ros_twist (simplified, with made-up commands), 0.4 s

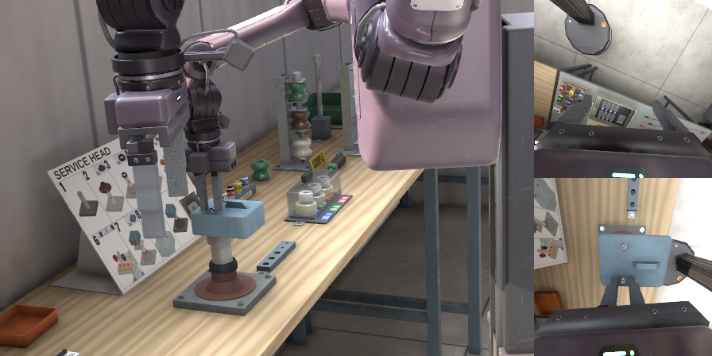R 433 -357 1030, -1 0 -100, -98 20 1, 18. L 330 439 1308, 0 0 -100, 0 100 0, 110. Base. Camera 132 1265 1590, 11 -95 -30, -99 -9 -8

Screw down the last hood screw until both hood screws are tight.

right_twist: {linear: {x: 0.000, y: -0.001, z: -0.002}, angular: {x: 0.02, y: 0.00, z: 2.21}}
right_gripper: {position: 0.018}
left_twist: {linear: {x: 0.000, y: 0.001, z: 0.000}, angular: {x: 0.00, y: 0.00, z: 0.00}}
left_gripper: {position: 0.110}
cmd_vel: {linear: {x: 0.000, y: 0.000}, angular: {z: 0.000}}
